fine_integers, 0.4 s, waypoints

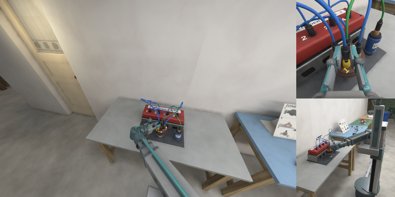R 556 240 204, 73 -60 -33, -63 -77 0, 18. Base. Camera 38 191 901, 76 19 -62, 25 -97 0
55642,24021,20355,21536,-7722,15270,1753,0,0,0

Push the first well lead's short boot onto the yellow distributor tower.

55642,24021,18355,21447,-7700,15372,30,-8,41,0
